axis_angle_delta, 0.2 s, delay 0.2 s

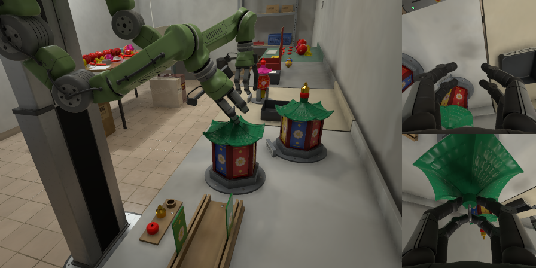R 566 -9 204, 46 33 -82, -58 81 0, 19, tips 18 -16 147, 18 19 146, -18 5 142, -18 -6 142. L 534 325 181, 7 -2 -100, 26 97 0, 44, tips 18 30 147, 18 -30 146, -18 -30 147, -18 30 147. Base. Camera 704 -679 473, -32 84 -43, 94 33 -6

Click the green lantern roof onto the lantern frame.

right position: -0.1 0.0 -0.2; gripper: 0.4; thumb: 0.0 3.7 -2.3; index: -0.1 -5.1 -3.7; middle: 0.0 -3.6 -2.8; ring: 0.0 3.6 -2.8
left position: 0.0 0.0 0.0; gripper: 4.4; index: 0.0 0.0 0.0; middle: 0.0 0.0 -0.1; ring: 0.0 0.0 0.0
base: 0.0 0.0 0.0
